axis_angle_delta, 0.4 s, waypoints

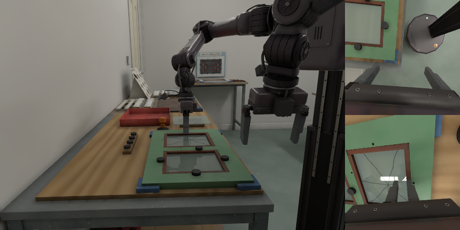R 376 -310 46, 9 18 -98, -43 -88 -20, 20. L 390 115 143, -9 -18 -98, -90 43 0, 110. Camera 833 484 330, -43 -87 -23, -89 45 -2

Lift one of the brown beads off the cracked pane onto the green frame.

right position: 0.3 0.8 -0.5; rotation: 0.42 0.79 -0.45 0.5; gripper: 2.0
left position: 0.1 -0.1 0.0
